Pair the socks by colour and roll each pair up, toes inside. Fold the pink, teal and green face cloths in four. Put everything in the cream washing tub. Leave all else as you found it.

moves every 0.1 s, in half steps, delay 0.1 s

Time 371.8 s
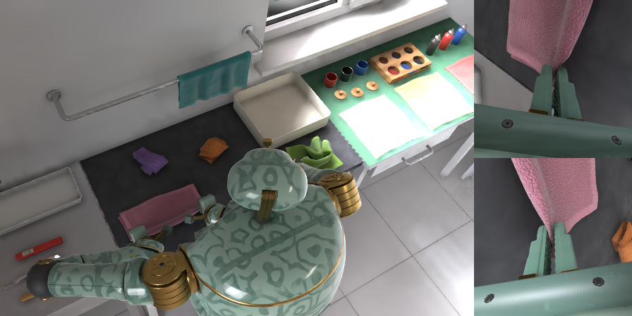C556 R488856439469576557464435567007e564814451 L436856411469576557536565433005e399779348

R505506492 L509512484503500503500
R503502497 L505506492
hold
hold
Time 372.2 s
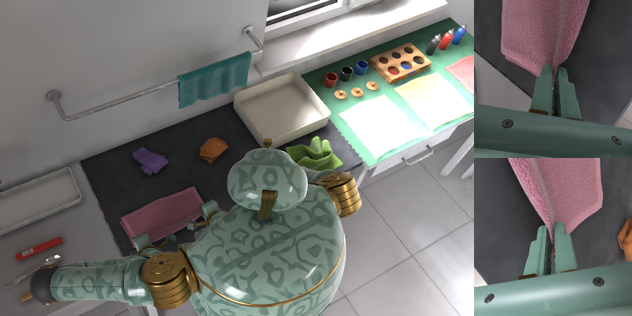C556 R490858436468575558464434566007e565816449 L438859407468574559535567435005e400783346

R500500500
hold
R500498500500500500497 L500500500500500500510
L500498500497500499503
R500496500497500499509e496494506
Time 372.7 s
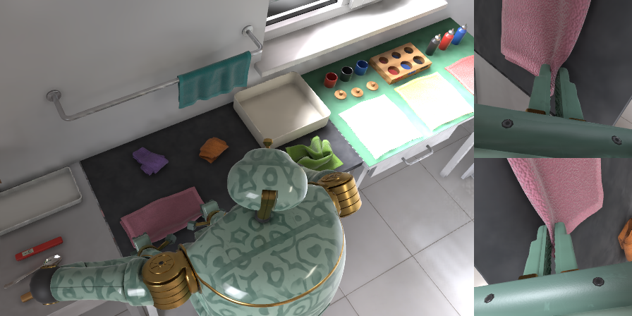C556 R490858436468575558464434566005e565816449 L438859407468574559535567435015e400783346

R500494500495500498500 L500494500495500498505
R500494500494500496513 L499494498494500496517
R502494499494500496500 L501494497494500496500
R502492499495500498509 L502494499495500498509
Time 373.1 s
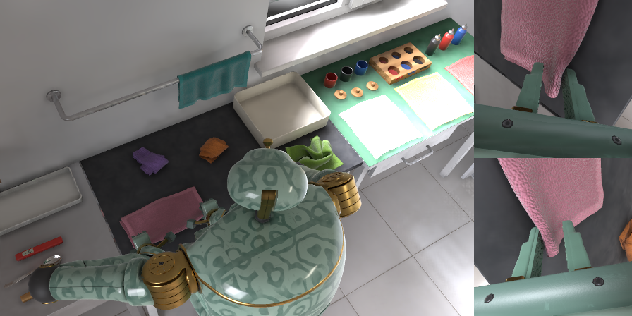C556 R490858436470577556463437568023e565815450 L438858407470577556537564433024e399781346

R502492499495500498500 L502494499495498498500
R500490500494500496504 L500490500492498497504
R500486500492500495500 L500484500492500495500
R502480499489500494500 L502478499492500495500
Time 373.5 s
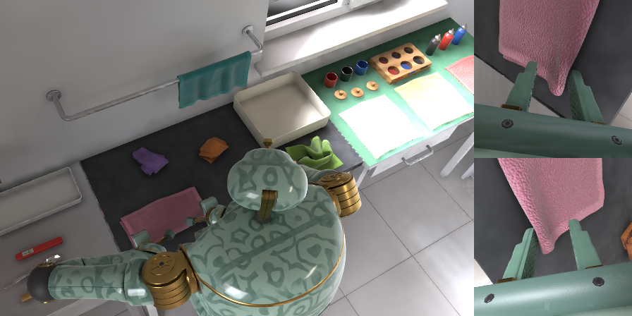C556 R490856436472580552462440571036e565815450 L438857407471580553539560430037e399780347

R503474501487500494500 L503474497490500495500
R502472499487500494503 L501472497487500494503e493470503
R502472499486500492500 L501470497487500494500e491466505
R502474499489500494500 L502472499489500494500
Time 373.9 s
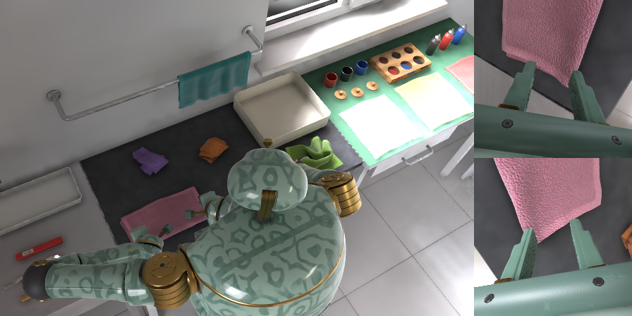C556 R490851436475586545459449576039e565814451 L439852406474585547541553426040e397775346

R502480499492500495500 L502480499492500495500
R502488499494500496500 L502486499
hold
R500498500500500500500
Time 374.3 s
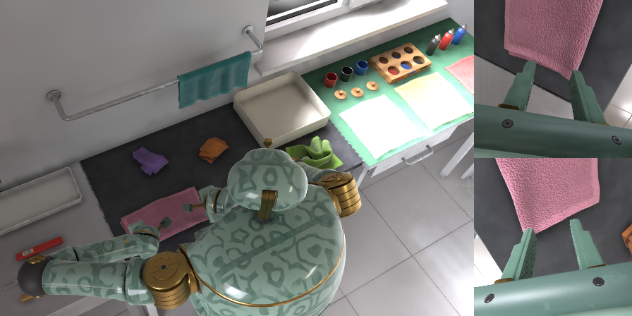C556 R491847436479590539457456579039e564813452 L439847406478588541543547423040e396770347

hold
hold
R507494506 L501498502499496498500
R512486515 L502496506498492494500
R519476527 L506494510496488491500
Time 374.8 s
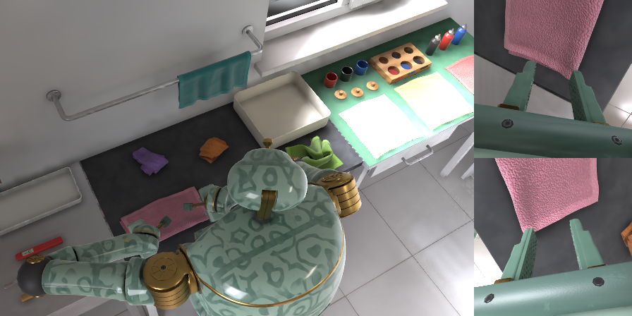C556 R491846437479590539457456579039e564812452 L439847406478589541545546423040e396770347

R524466536 L508494516495482487500
R532458544 L512492519496476484500
R536450550 L512490521495472482500
R540448555 L512488521495470481500
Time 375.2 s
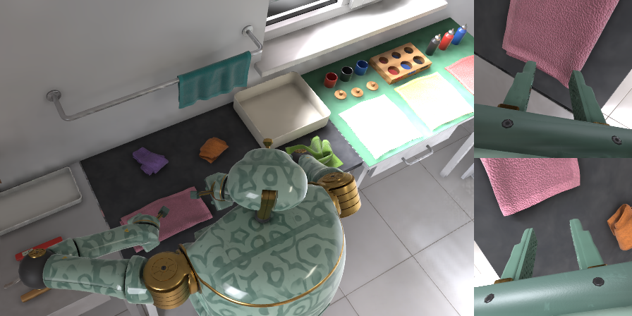C556 R497839445479590539457456579039e569808457 L441846410481592535559539430040e397769351

R540448555 L513488523494470479500
R540448555 L513488523494470479500
R538448554 L515490522495470481500
R538448554 L515490522495470481500
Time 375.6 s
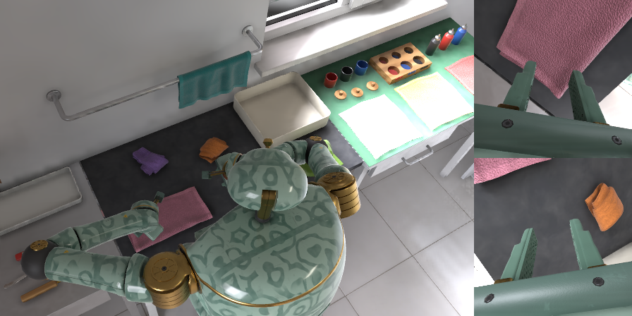C556 R505828456479590538457456579039e579800465 L443844415488595528578526444040e397768356

R540448553 L514488525495470481500
R540448553 L513488523495472481500
R538448554 L513488523495472481500
R536446555502500499500e544466509 L517492523495470481500
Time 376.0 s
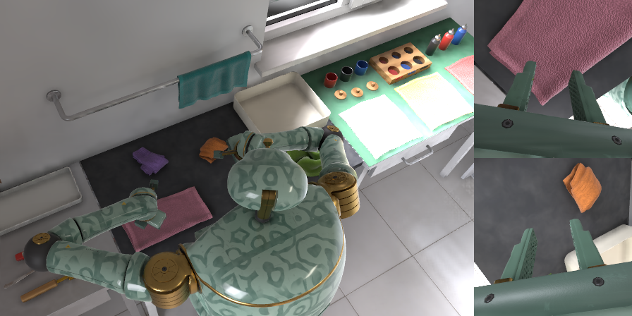C556 R514817468479590538457456579039e590791469 L446841420497597522591512461040e398766360

R534442555e539466507 L520496524494470485500
R530438557e533464507 L527502526494472490500
R527434558 L532506528495472491500
R523430560 L539512528493470494500
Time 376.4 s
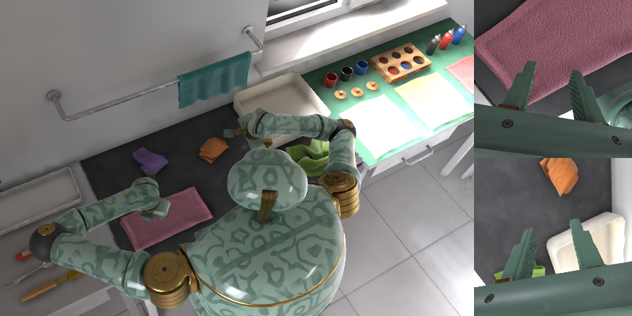C556 R520805479479590538457456579039e598783471 L451841425502598518598501481040e400766366

R518426559503500501500 L542518527492470497500
R517424560 L545520528491472499500e532504567
R517424560 L545518528491472499500
R517424560 L546518530493472498500
